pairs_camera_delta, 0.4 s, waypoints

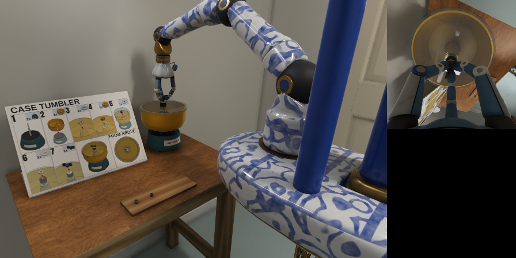R -132 -140 1109, -4 91 41, 51 37 -78, 11, tips 0 -15 146, 11 6 145, -12 7 145. Base. Camera 510, 3 -93 -36

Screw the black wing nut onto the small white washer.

position x=+0 y=+7 z=+2 rotation rx=-0.2 ry=+8.2 rz=+3.3 grip=-11 thumb thumb_x=+0 thumb_y=+8 thumb_z=-3 index index_x=-1 index_y=-4 index_z=-1 middle middle_x=+1 middle_y=-5 middle_z=-1 | base forward=+0 left=+0 turn_left=+0.0
